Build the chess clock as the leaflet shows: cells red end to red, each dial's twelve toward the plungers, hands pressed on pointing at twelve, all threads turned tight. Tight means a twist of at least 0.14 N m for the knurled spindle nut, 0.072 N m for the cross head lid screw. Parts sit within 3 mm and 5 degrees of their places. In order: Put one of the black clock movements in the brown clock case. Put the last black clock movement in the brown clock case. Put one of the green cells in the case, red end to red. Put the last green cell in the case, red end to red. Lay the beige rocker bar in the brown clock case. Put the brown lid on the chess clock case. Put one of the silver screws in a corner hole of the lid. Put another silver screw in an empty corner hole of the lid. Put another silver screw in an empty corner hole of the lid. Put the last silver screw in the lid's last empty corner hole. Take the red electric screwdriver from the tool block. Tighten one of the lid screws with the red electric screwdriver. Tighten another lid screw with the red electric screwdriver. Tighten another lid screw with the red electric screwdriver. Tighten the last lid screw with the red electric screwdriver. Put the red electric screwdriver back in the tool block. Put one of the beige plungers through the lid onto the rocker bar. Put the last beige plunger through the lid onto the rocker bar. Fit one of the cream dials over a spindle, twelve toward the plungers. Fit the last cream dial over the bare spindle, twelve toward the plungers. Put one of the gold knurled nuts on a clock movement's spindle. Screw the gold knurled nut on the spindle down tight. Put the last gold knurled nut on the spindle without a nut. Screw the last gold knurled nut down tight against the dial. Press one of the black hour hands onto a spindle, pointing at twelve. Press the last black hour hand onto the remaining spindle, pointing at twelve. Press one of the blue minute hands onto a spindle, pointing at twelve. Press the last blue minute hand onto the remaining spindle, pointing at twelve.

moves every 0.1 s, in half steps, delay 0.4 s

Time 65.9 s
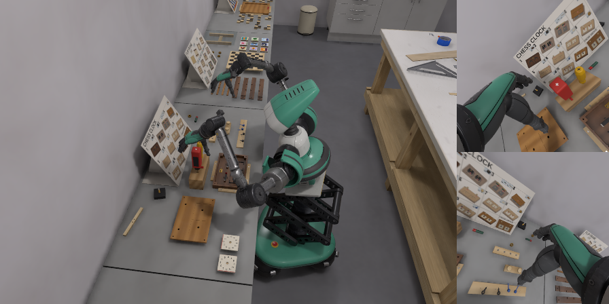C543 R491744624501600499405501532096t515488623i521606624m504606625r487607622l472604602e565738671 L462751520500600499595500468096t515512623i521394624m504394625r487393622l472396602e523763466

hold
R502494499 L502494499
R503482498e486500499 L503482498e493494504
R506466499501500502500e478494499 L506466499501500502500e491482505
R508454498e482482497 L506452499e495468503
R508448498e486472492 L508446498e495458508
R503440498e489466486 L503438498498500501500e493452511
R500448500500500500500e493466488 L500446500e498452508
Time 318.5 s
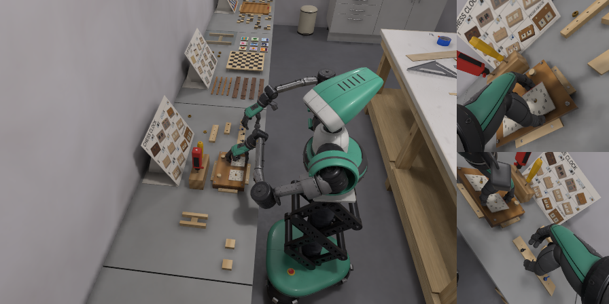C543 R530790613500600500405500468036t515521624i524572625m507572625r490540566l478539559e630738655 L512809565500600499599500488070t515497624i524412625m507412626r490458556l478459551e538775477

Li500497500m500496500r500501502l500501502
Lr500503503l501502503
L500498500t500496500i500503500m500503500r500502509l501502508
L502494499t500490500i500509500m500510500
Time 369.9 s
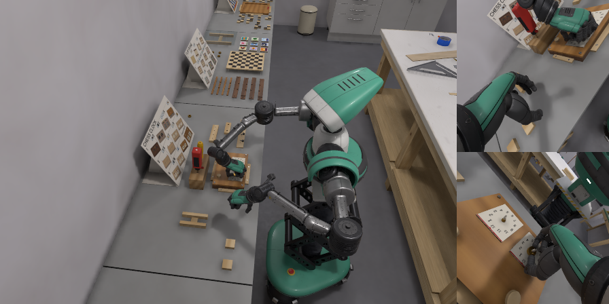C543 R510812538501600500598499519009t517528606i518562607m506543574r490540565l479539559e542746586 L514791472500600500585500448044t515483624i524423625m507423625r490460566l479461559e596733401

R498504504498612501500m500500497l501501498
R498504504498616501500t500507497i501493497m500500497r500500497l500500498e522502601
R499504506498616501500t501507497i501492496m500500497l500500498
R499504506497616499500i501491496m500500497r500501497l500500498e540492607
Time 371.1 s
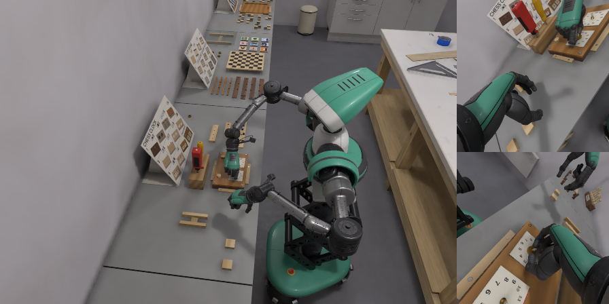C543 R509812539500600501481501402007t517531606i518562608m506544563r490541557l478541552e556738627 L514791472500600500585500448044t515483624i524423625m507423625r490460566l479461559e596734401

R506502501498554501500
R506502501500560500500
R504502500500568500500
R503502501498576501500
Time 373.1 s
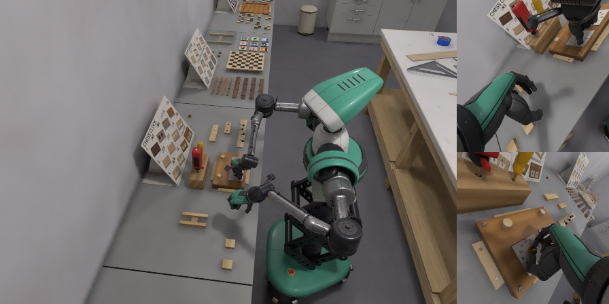C543 R510812540500600500445500584010t515530606i518564608m506545562r490543556l478542551e544740597 L514791472500600501585500448044t515483624i524423625m507423625r490460566l479461559e596733401

R498498501499384498500m500499505l501497503e545478585
R498500501499386498500m500499505r500497504
R498500501500394500500m500500504r500499505l501498503e539476556
R499500498499402498500t501500500m500500504e526462527
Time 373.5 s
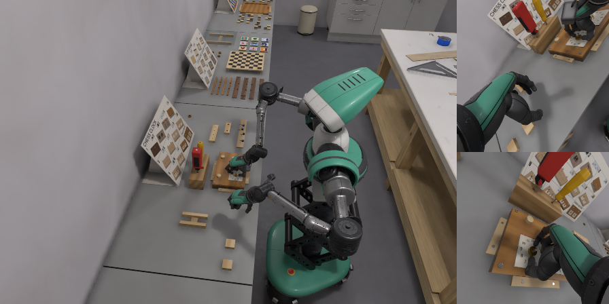C543 R510812540500600501401500517016t515525607i517567608m506545564r490543556l478542551e550732614 L514791472500600501585500448044t515483624i524423625m507423625r490460566l479461559e596733401

R499500498499414498500r500500503l500500502
R497498499497430499500
R496500500498444501500l500500501
R494500499500450500500l500500501e497518507
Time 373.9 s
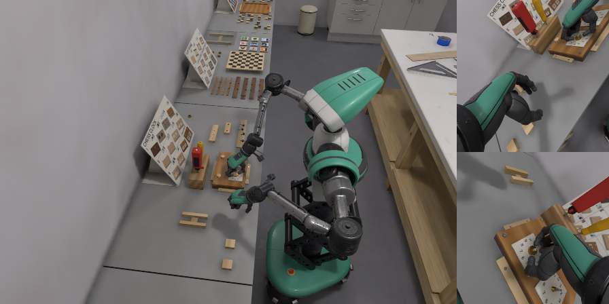C543 R510812540501600501422501438014t516526606i517567608m506544571r490541562l479539555e557726625 L514791473500600500585500448044t515483624i524423625m507423625r490460566l479461559e596733401

R497500499500450500500e501562525
R500502500502440499500r500500501l501500501e501592528
R501502502502426499500l501500501
R502502499499416498500
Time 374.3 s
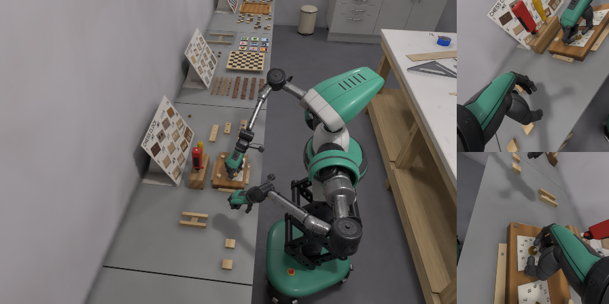C543 R509812539500600501453500412015t517526606i517567608m506544572r490540563l478539556e557722624 L514791472500600501585500448044t515483624i524423625m507423625r490460566l479461559e596733401

R502502496499404498500
R502502496502392499500e459542433
R502502496502384499500i500501500
R502502496502382499500e453516397
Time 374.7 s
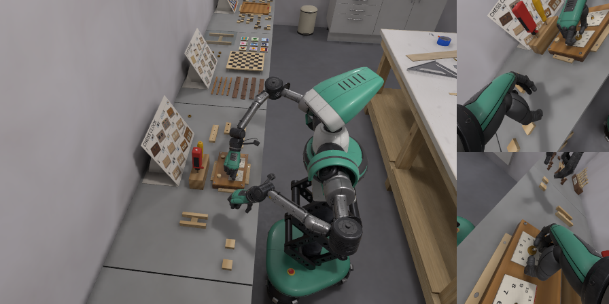C543 R509812539500600500505500400015t517526606i517567608m506544572r490540564l479539557e556740626 L514791472500600500585500448044t515483624i524423625m507423625r490460566l479461559e596733401

R503500498503384498500
R504500500504384500500e467498389
R504498500504384500500
R503498501504390502500t501503500i500498500m500500503r500500502l500500502
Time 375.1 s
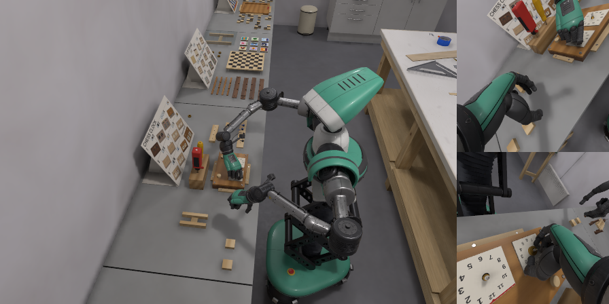C543 R509812538500600499569499427015t517526606i517567607m506544572r490540564l479539557e548747611 L514791472500600500585500448044t515483624i524423625m507423625r490460566l479461559e596733401

R500498500503422501500t501505500i501495500
R499498503506456501500m500500502e497490464
Rt500498500i501495500
Ri500495500
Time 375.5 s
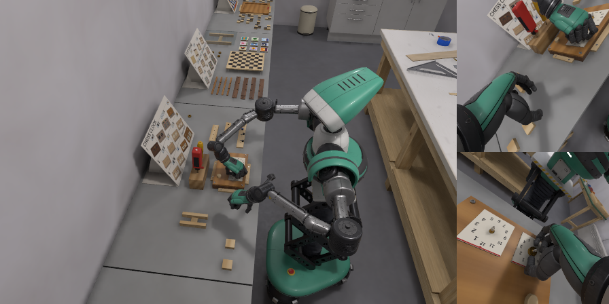C543 R510812538500600498600500507013t517527606i517567607m506544573r490540565l479539559e543747591 L514791472500600500585500448044t515483624i524423625m507423625r490460566l479461559e596733401

R500500500t500499500i499500500
Rt500504499i500498499m500500499r500500499l500500499
R499500498500500500500t500507497i501495497m500500497r500500497l500500497
R500500500500506500500t500508496i501493496l501500497
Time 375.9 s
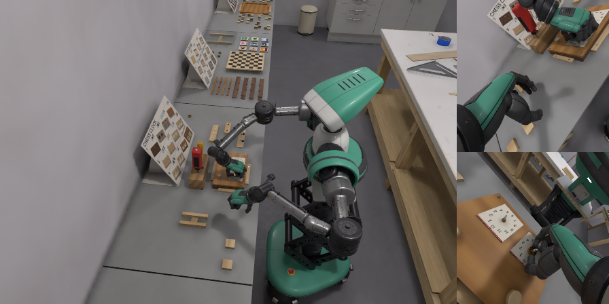C543 R510812539500600500598500518011t517527607i518562608m506544574r490540566l479539559e543746587 L514791472500600500585500448044t515483624i524423625m507423625r490460566l479461559e596733401

R500500500498544501500t500506498m500500497r500500497
R498502501498588501500t501508498i502491497m500500497r500500497l501501498e505506562
R497502502498612501500m500500497l501501498
R498504504498616501500t503507497m500500497r500500497l500500498e520502602
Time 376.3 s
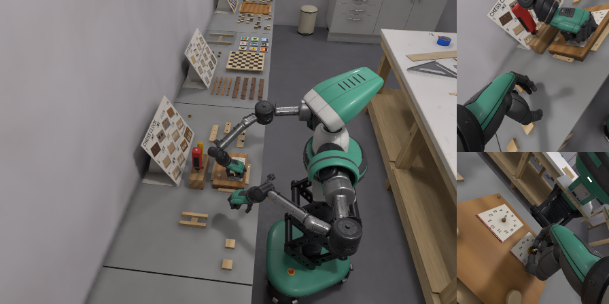C543 R510812538500600500599500514007t517530606i518561607m506544572r490540563l479539557e543746587 L514791472500600501585500448044t515483624i524423625m507423625r490460566l479461559e596733401

R498504504498616501500m500500497l500500498
R499504506497612499500m500500497r500500497l500500498e539492605
R501502506497586499500
R504502507497558499500t506506497m500500497r499501498l500501499
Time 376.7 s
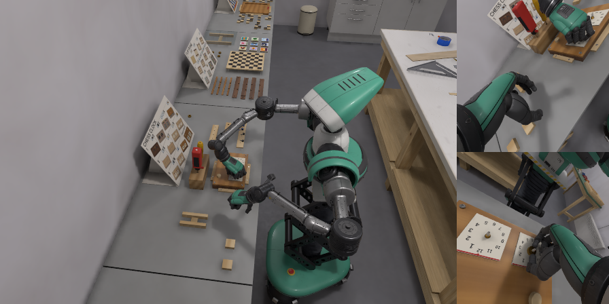C543 R509812538499600501581501441006t514531606i519561608m506544568r490540560l479539554e545747602 L514791472500600501585500448044t515483624i524423625m507423625r490460566l479461559e596733401

R506502506498542501500
R507502507498538501500
R509502506500538500500t508505497m500501499r500501499l500501499e516486530
R503498501500488500500
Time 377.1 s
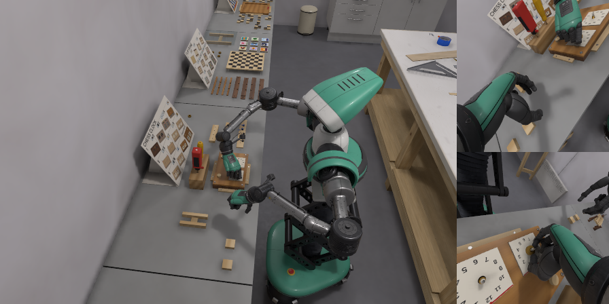C543 R508812538500600500537500407004t512533606i519560608m506544564r490541557l479540552e551745618 L514791472500600501585500448044t515483624i524423625m507423625r490460566l479461559e596733401

Rt509507497i501491496r500501499l500501499
hold
hold
hold
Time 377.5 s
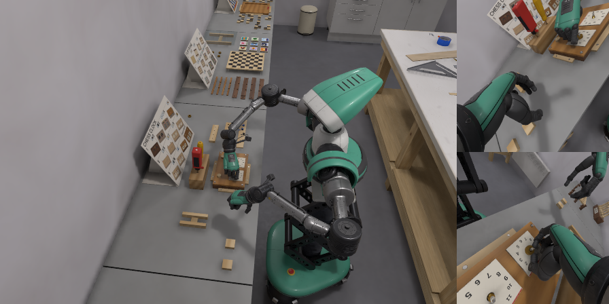C543 R507812538500600500531500405003t515533606i519559608m506545563r490542557l478541551e552744621 L514791472500600500585500448044t515483624i524423625m507423625r490460566l479461559e596734401

R504498502500500500500
hold
hold
Ri501494496r500501499
Rt504507497i501494497
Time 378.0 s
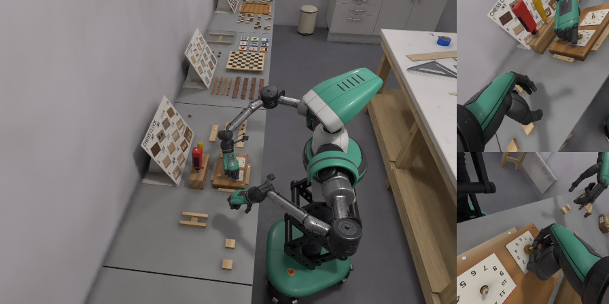C543 R507812538500600499532500405003t516534606i519558608m506545563r490542556l478542551e552745619 L514791472500600501585500448044t515483624i524423625m507423625r490460566l479461559e596734401

R508498502t502503499i500497499
R511500503t500499500i501500500r500499501
Ri500501500
R511500503t501498500i500502500
R512502504502496499500t502497500i500502500
R514504508502494499500t502496500i500503499
R513506506t501491499i498510499m500499505r500499504l500499501
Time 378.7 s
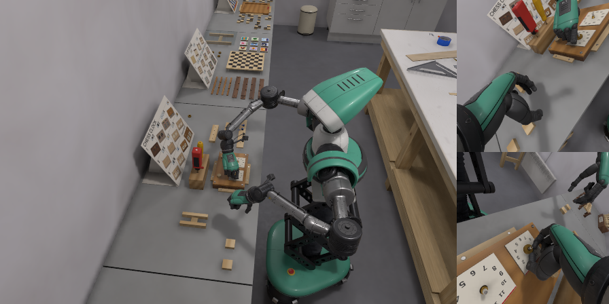C543 R507812538500600499532499405004t515533607i519558608m506545563r490542556l478542551e552745619 L514791472500600501585500448044t515483624i524423625m507423625r490460566l479461559e596734401

Rt501490500i498511499m500498507l501498505
R503502501501498502500t501494499i498510499m500498507l500499504
Rt500499500i498507500m500500506r500499505l500499503
Rt500503500i499502501m500501505r500499506l501499505
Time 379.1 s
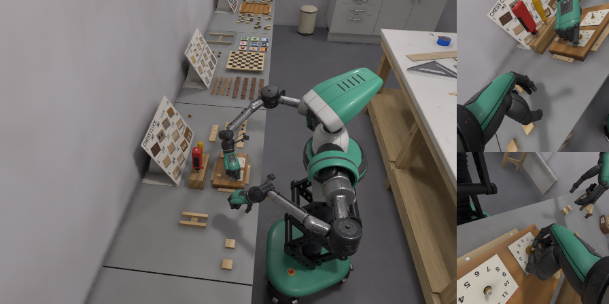C543 R509812539500600500534500406012t517527607i518564607m506544564r490541557l478541551e552745620 L514791472500600500585500448044t515483624i524423625m507423625r490460566l479461559e596734401

Ri500498501m500501503r500500504l501499504
Rt500505499i501494500m500500498r500501499l501500501
Rt500507498i501491498r500500497l500500497
Rt500507498i501492498m500500497r500500497l501500497
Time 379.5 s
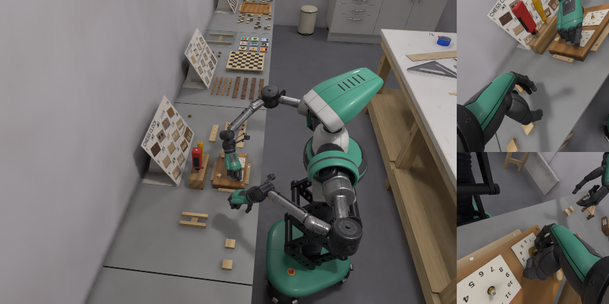C543 R510812539500600500535500406021t517522606i517573606m506543572r490540563l478540556e552745620 L514791472500600500585500448044t515483624i524423625m507423625r490460566l479461559e596734401

Rt501505499i501495499m500500497r500500497l501500498
R500498500500502500500t500495502i499505503m500500502r500500502l500500502
R501498497500504500500t500493502i499507503m500500502r500500502
R501498497500504500500t500503499i500496500m500500503r500500503
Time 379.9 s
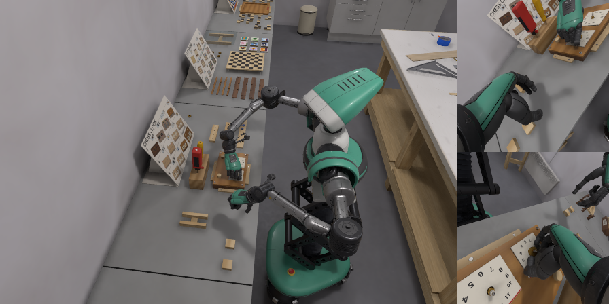C543 R509813539500600500535500406010t517529605i518564605m506543571r490540563l479539556e552745620 L514791472500600500585500448044t515483624i524423625m507423625r490460566l479461559e596734401

R501500497500504500500t501515494i502485494m500500499r500501499l500501499
R500502500500504500500t502521491i504480490m500500497r500500497l501500497
R502500499500506500500i503486492l501500498
R502500499500514500500t502520492i503484492m500500497r500500497l500501498
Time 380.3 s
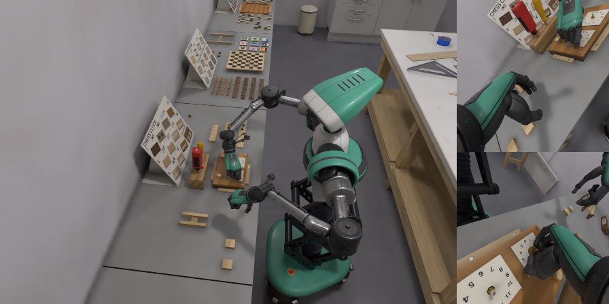C543 R509812539500600500533500406016t517525607i517567607m506543572r490540564l479539558e552745621 L514791472500600500585500448044t515483624i524423625m507423625r490460566l479461559e596734401

R500500500500526500500t503517493i503485493m500500497r500500497l500500498
R500502500500534500500t503519490i503483490m500500497l500500498
R500502500498540501500m500500497r500501497l500501498e514480522
R499502498498540501500m500500497l500501498
